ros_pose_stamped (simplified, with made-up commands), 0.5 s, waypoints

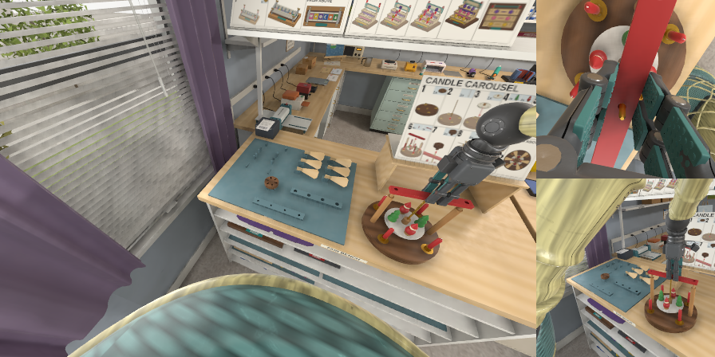R 639 -298 225, 0 0 -100, -99 -12 0, 25. Camera 125 30 660, 64 26 -72, 38 -93 0
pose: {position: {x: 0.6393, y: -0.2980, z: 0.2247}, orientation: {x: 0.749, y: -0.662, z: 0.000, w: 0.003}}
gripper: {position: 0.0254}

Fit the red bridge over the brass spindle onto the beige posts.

pose: {position: {x: 0.6395, y: -0.2978, z: 0.2124}, orientation: {x: 0.749, y: -0.662, z: -0.001, w: 0.002}}
gripper: {position: 0.0117}
